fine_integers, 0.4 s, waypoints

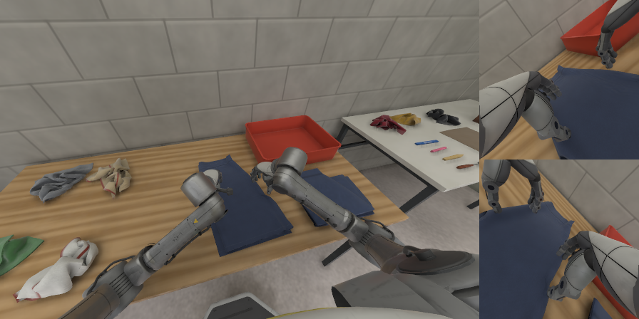R 527 -218 73, -5 0 -100, 94 34 -5, 72, tips 11 7 134, 25 95 136, 7 95 135, -11 96 131. L 551 -33 73, 10 -10 -99, -97 20 -12, 72, tips 11 -7 134, 25 -95 135, 7 -95 136, -11 -96 132. Base. Head -14 43. Camera 134 -22 631, 71 -18 -69, -25 -97 0
52677,-21793,7252,-17791,-25339,487,7162,1146,702,13387,2509,9478,13571,667,9490,13533,-1135,9569,13102,55127,-3325,7339,-19647,24197,-2207,7215,1141,-676,13394,2488,-9499,13529,651,-9521,13568,-1143,-9616,13177,0,0,0,-2479,7527

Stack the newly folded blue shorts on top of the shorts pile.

53527,-19758,6307,-21317,-22313,-708,7168,1141,689,13385,2506,9443,13568,665,9458,13535,-1132,9588,13102,52554,-294,6415,-22947,22089,-889,7258,1109,-602,13388,2486,-9517,13528,649,-9538,13570,-1140,-9633,13177,5,0,0,-2478,7527
